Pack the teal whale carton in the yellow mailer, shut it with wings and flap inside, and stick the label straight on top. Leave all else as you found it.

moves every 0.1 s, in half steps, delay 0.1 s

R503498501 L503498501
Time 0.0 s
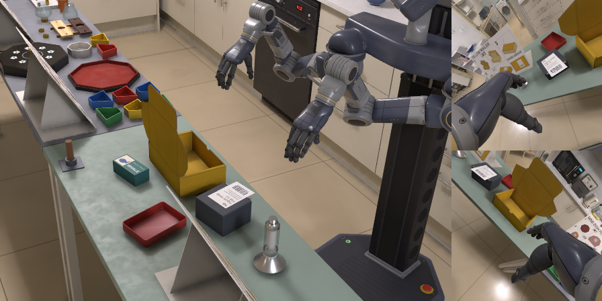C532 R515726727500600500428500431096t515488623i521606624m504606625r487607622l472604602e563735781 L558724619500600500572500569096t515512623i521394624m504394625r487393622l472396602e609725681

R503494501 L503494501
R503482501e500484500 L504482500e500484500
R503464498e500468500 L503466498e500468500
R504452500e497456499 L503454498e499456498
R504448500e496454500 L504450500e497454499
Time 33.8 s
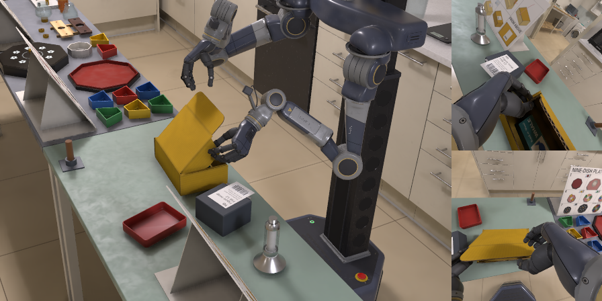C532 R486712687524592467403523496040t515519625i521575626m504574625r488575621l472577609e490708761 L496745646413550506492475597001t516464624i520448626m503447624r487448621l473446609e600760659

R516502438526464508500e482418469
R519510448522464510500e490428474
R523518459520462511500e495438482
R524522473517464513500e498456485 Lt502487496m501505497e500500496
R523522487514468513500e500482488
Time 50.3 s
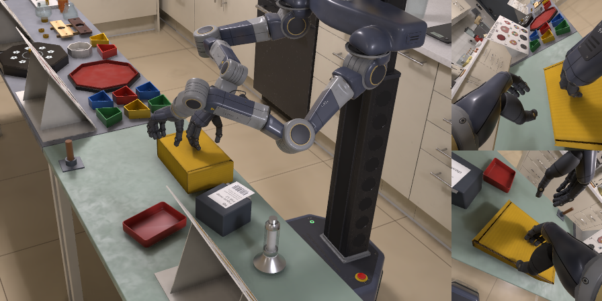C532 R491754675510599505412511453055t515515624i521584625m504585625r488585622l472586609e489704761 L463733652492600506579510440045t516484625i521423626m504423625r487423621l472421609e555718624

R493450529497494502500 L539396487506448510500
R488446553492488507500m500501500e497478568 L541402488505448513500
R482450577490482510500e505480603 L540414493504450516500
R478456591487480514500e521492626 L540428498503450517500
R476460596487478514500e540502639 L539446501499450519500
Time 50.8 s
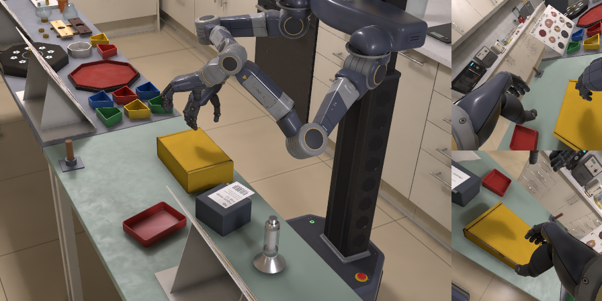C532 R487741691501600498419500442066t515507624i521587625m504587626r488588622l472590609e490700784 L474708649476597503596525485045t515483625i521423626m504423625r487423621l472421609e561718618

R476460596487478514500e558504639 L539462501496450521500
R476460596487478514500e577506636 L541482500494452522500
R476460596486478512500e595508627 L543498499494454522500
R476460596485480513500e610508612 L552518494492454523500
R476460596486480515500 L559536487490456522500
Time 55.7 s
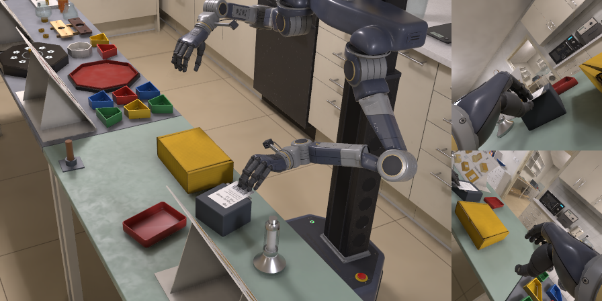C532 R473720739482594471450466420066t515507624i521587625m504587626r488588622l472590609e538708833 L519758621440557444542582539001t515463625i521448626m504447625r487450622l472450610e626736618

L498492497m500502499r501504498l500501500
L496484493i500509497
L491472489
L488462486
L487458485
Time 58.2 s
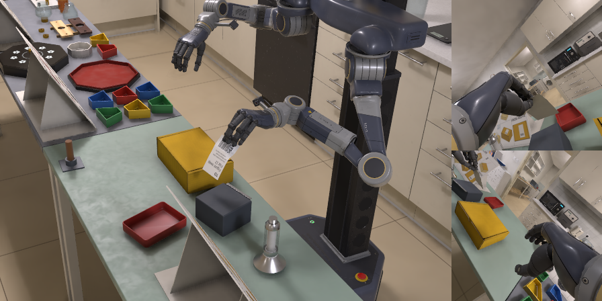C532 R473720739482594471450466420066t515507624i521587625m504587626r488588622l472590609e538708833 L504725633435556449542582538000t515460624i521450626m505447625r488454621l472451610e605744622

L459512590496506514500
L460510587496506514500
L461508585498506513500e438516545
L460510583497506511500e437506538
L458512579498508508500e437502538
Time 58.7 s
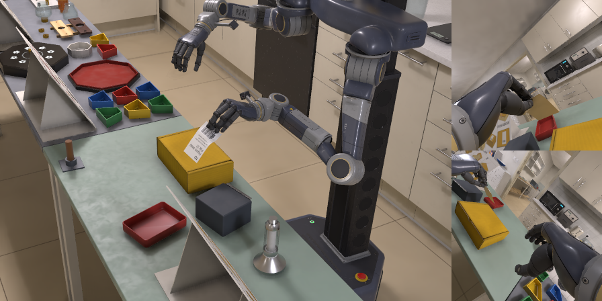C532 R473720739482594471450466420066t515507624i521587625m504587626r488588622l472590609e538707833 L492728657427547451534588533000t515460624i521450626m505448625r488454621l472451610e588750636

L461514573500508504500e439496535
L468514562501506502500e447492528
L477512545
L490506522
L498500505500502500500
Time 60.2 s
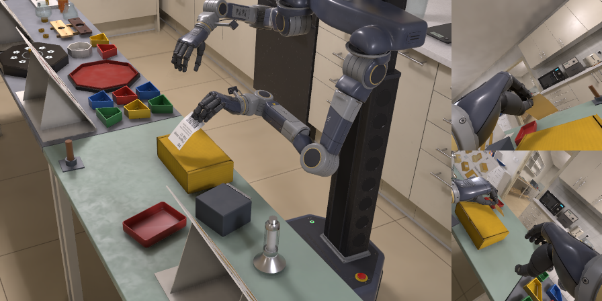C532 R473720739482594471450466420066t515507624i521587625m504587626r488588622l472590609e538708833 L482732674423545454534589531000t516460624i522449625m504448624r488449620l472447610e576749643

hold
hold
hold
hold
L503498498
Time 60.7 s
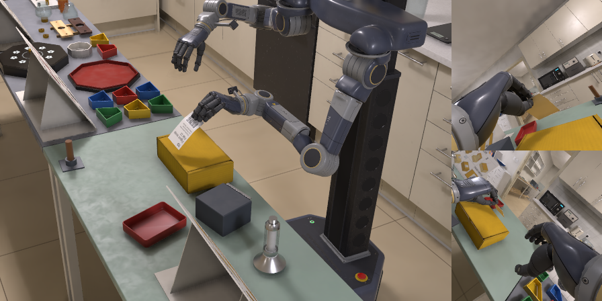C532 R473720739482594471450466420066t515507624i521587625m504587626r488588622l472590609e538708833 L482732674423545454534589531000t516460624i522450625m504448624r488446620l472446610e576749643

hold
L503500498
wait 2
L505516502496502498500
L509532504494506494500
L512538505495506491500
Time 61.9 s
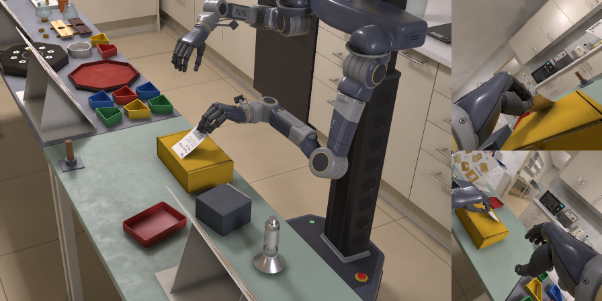C532 R473720739482594471450466420066t515507624i521587625m504587626r488588622l472590609e538708833 L487745677430558458549581531000t516460624i522450625m504448624r488446620l472446610e583752644

L511522503515500473500e497502506
L508520502516500472500e492502509
L505518502516500472500
L505514502515500471500
L505510502513500474500
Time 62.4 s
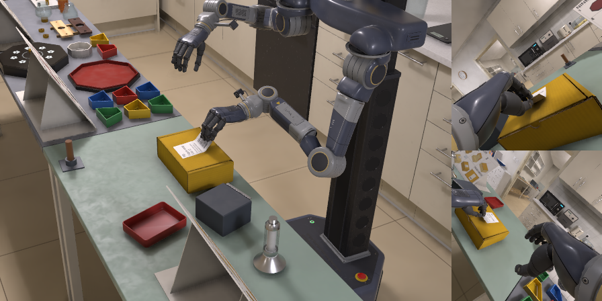C532 R473720739482594471450466420066t515507624i521587625m504587626r488588622l472590609e538708833 L489752678449580469568560542000t516460624i522450625m504448624r488446620l472446610e581753646

L504508500510500481500
L503504498506500490500
L502502499
L502502499
hold
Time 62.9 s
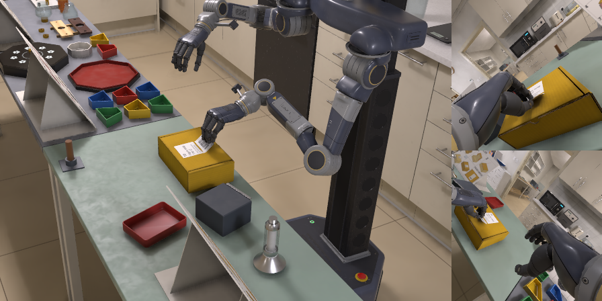C532 R473720739482594471450466420066t515507624i521587625m504587626r488588622l472590609e538708833 L490753678456586472573552544000t516461624i522450625m504449624r488446620l472446610e579752647

L501502497502500499500t501493498i499505498m500502499r500498500l500498500
L498502497506500490500t500498499i500502499m500501499r500499500l500499500
L495500496511500480500t500501500i500499500m500499500
L495500496515500473500t500502500i500498500m500497500r500499500l500499500
L495498496515502471500t500502500i500496500m500496501r500497500l500497500
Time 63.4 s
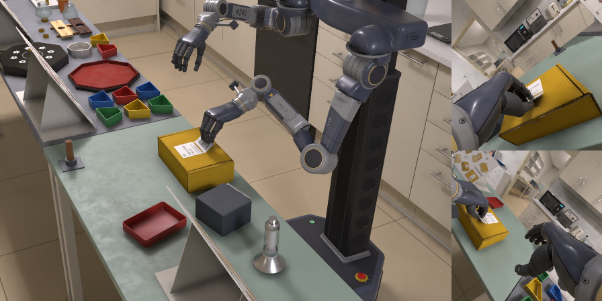C532 R473720739482594471450466420066t515507624i521587625m504587626r488588622l472590609e538708833 L490753678468593479580538547001t516464625i522448625m504447624r488445620l472445610e574750647

L493498495516502468500t500503499i500495500m500495500r500495500l500495500
L492500493516500468500t500511500i500486500m500488501r500490501l500490500
L492500493515500471500t500522499i500480500m500485501r500485501l500480500e459472496
L492502493515500471500t500530498i499477500m500483501r500481501l500480500e463472496
L492502493517500470500t500527497i499483500m500483500r500487500e466474501
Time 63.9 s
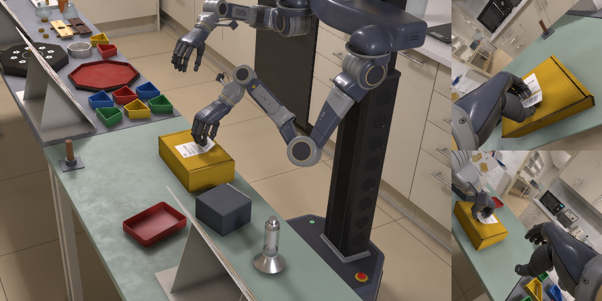C532 R473720739482594471450466420066t515507624i521587625m504587626r488588622l472590609e538708833 L488754677498600494586505550042t516485624i521426625m504430625r488427622l472424610e562743647

L493504495516500472500t500519497m500488500r500490500l500491499e468476504
L495504496514500476500t501510498i500497500e474480503
L498504497510500481500t502502500
L501508497506500487500t499498502i500500501m500501500
L502510499t499489503i500502500m500502500
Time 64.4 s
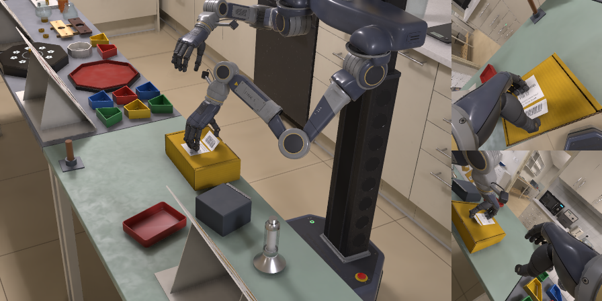C532 R474720739482594471450466420066t515507624i521587625m504587626r488588622l472590609e538708833 L486755677518598506585482549068t517502622i520420625m504418625r488417622l472415609e556738648

L505510502t499485503i500505500m500503500
L510510501t500486501
L513510502500500500500t500490500
L513508502498500501500t500494499i501501500
L512508505498500501500i501500500m500499500
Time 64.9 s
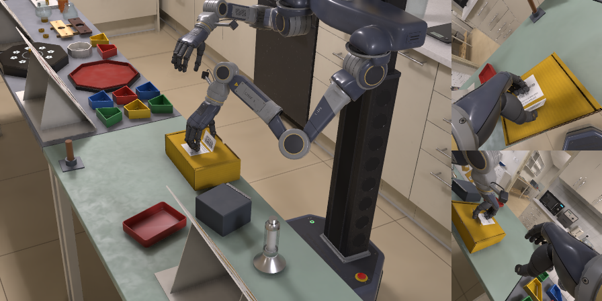C532 R473720739482594471450466420066t515507624i521587625m504587626r488588622l472590609e538708833 L487755677517598506585483550047t516484625i521423625m504421625r488417622l472415609e557739648

L511506503498500501500t499500500i500498500
L511506503498500501500t499503500m500498500
L510506501t500504500i500498500
hold
Lt500503500m500499500
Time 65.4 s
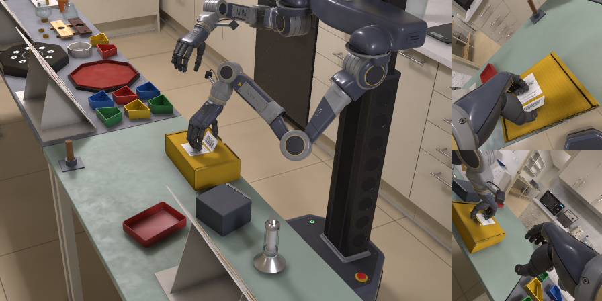C532 R473720739482594471450466420066t515507624i521587625m504587626r488588622l472590609e538708833 L489755678515599505585485550052t515486624i521419625m504419625r488417622l472415609e558740648

hold
hold
L507506501t500501500i500500501
Lt500504500i500496501m500496500r500496500l500497500
L508506502t500510501i500491501m500490501r500491500l500493499
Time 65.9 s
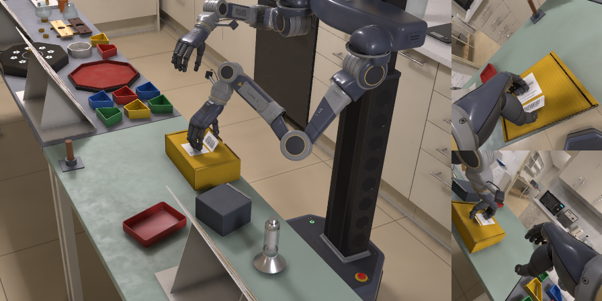C532 R473720739482594471450466420066t515507624i521587625m504587626r488588622l472590609e538708833 L489755678515599505585485550056t515489624i521418625m504417625r488416622l472414609e558740648

L508506502t500513500i500487500m500487500r500488500l501492498
L507506501t500510500i500487500m500490500r500490500l500492497
L507508501i501486499m500493500r500495500
L506508499i501486498m500496500l500497499
L506508499i501487498m500497500
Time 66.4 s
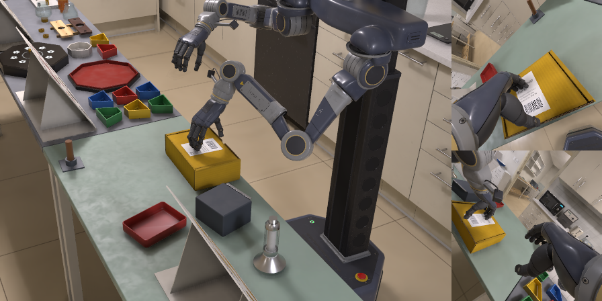C532 R474720739482594471450466420066t515507624i521587625m504587626r488588622l472590609e538708833 L491755679515599504586485549082t515502625i521407626m504404625r487404622l472403606e559740648

L506508499i501490498
L509506500
L510506501i500498499
L510506501i499504501
Li499506502m499502501
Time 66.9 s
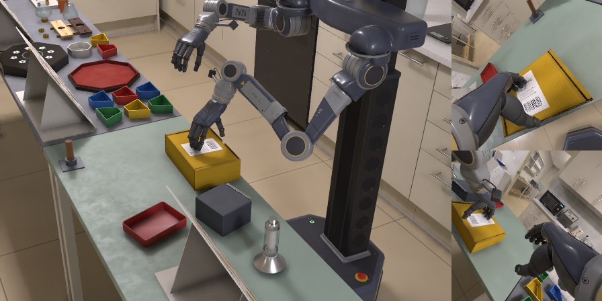C532 R473720739482594471450466420066t515507624i521587625m504587626r488588622l472590609e538708833 L491755680515599504586485550088t515502625i521398624m504400625r487404622l472403606e559741648

L507506501i500506501
Lm499504501
Lm500505501
L506506499m500506501
Lm500507501
L506504499t500497500i500505500r500504500l500501500
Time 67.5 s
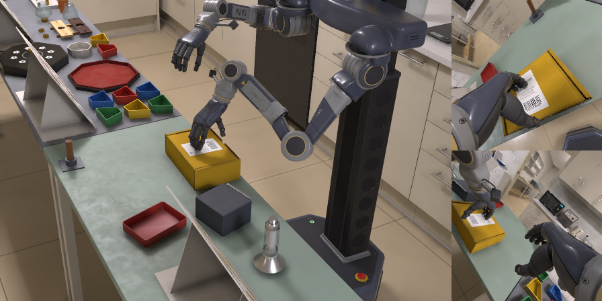C532 R473720739482594471450466420066t515507624i521587625m504587626r488588622l472590609e538708833 L492755680515599504586485550084t515502625i521404625m504402625r487404622l472403606e559741648

L504494500t500496500m500506500l500502501
L504484500m500505500r500504500
L509482504498500501500t500501500m500500499l500504502
L516488507499502503500t500495500i500504500m500501500
L518500508499502503500t500498500i500501500r500501500l500502501
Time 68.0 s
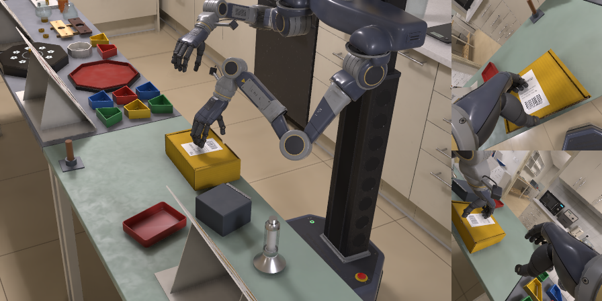C532 R473720739482594471450466420066t515507624i521587625m504587626r488588622l472590609e538708833 L493752681515599504586485549076t515499625i521409625m504408625r488408622l472406608e558740649

L516512507t500498500i500502500m500502500
L509518504i500498500m500501500
L505518502
L503510498
L502500499
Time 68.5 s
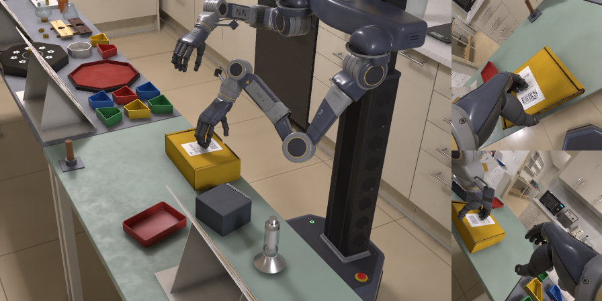C532 R473720739482594471450466420066t515507624i521587625m504587626r488588622l472590609e538708833 L495755682514599503586486549071t515496625i521410625m504410625r488409622l472408608e561742649

L501490497500500500500
L497480495
L482484489498500505500
L467494482496500509500e493488488
L463506480494500510500e497492486
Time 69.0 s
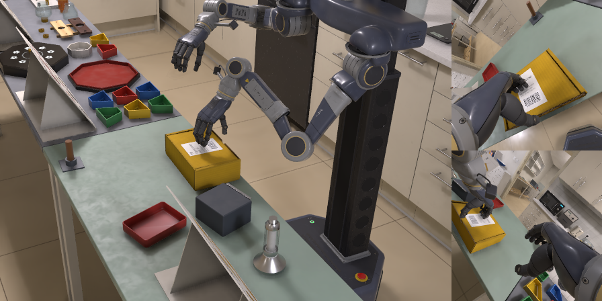C532 R473720739482594471450466420066t515507624i521587625m504587626r488588622l472590609e538707833 L492753680512599502586489549072t515496625i521410625m504410625r488409622l472408608e559740648

L469514481496500509500
L481518488497502506500
L495518496
L503512501499500503500
hold
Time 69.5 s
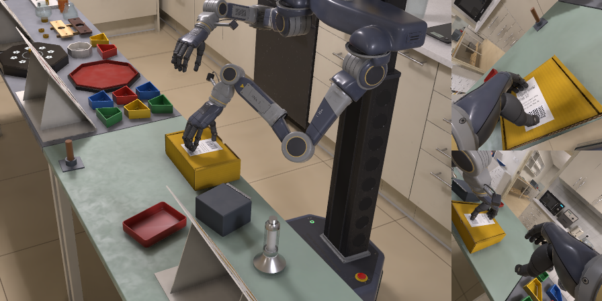C532 R473720739482594471450466420066t515507624i521587625m504587626r488588622l472590609e538708833 L486756677505600499587496549071t515496625i521410625m504410625r488409622l472408608e560741647

L504508500497500506500
L506508499494500513500
L507506501491500517500
L507504501490498519500
L507506501494500513500
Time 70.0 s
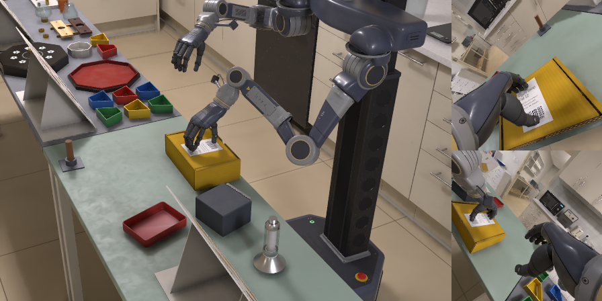C532 R473720739482594471450466420066t515507624i521587625m504587626r488588622l472590609e538708833 L486756677494600493587509549073t515497625i521410625m504410625r488409622l472408608e565744647

L505508502
L503500501
L503488498501500497500
L506468494
L512452489
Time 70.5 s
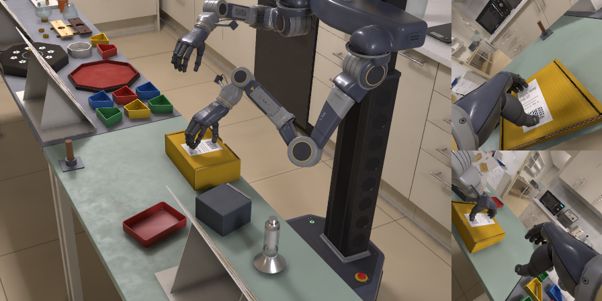C532 R473720739482594471450466420066t515507624i521587625m504587626r488588622l472590609e538708833 L486754677492599492587511549072t515497625i521410625m504410625r488409622l472408608e563744647

L526442474498502505500
L539434459496502514500e517498470
L546432451494504517500
L547434450492504518500
L543440455494504517500
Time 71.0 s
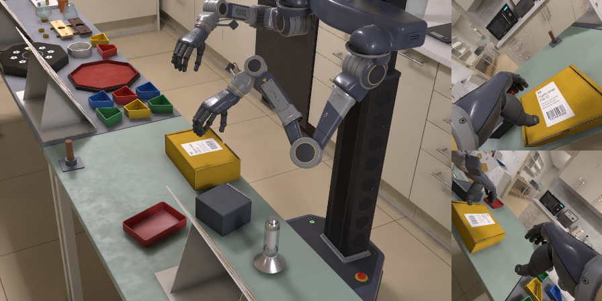C532 R473720739482594471450466420066t515507624i521587625m504587626r488588622l472590609e538708833 L494737667481598489586522546072t515496625i521410625m504410625r488409622l472408608e568743640

L537450463495502515500
L522470478495502507500
hold
hold
hold
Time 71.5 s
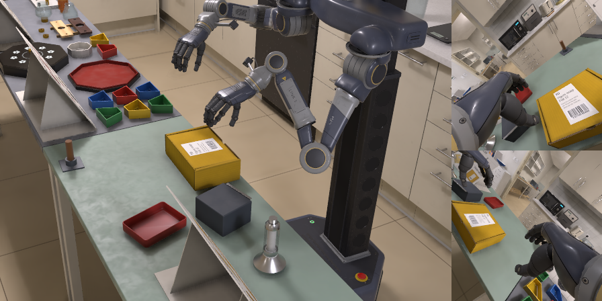C532 R473720739482594471450466420066t515507624i521587625m504587626r488588622l472590609e538708833 L500728661472595486585531543072t515496625i521410625m504410625r488409622l472408608e571744637

L504522523498498505500
L507546549495500512500
L512558565492500514500e542536529
L512562569493500516500e542532529
L508564567495502515500
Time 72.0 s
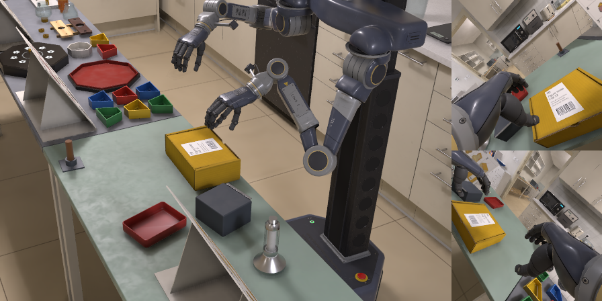C532 R473720739482594471450466420066t515507624i521587625m504587626r488588622l472590609e538708833 L501738672465592481582540542072t515496625i521410625m504410625r488409622l472408608e579751644

L505564557495502512500
L500564537497500506500
L493562516
L484546500e518504499
L475528489e500496491
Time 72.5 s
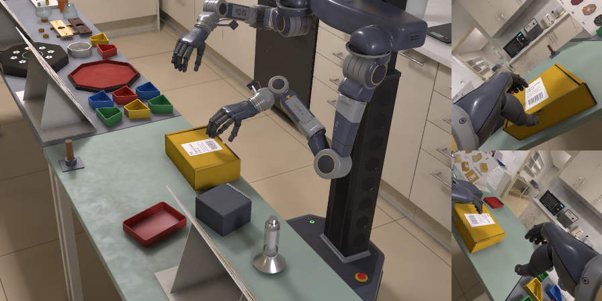C532 R473720739482594471450466420066t515507624i521587625m504587626r488588622l472590609e538708833 L500755683458588478579547540072t515496625i521410625m504410625r488409622l472408608e588756648

L468512484e486492487
L464502481e479490487
L463498480e476488486
L468498479e479490487
L480494486
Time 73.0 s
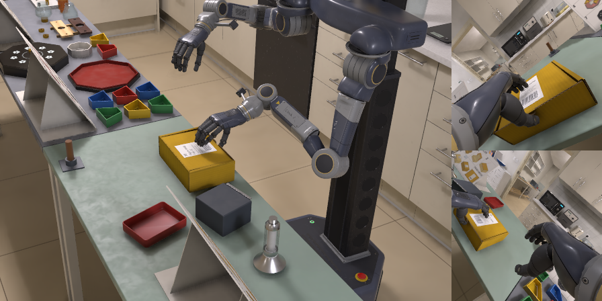C532 R473720739482594471450466420066t515507624i521587625m504587626r488588622l472590609e538708833 L490758678459589479579547540072t515497625i521410625m504410625r488409622l472408608e583753645

L496486493
L512470498
L523452496
L521436484501500497500
L515424471505500493500e460474479
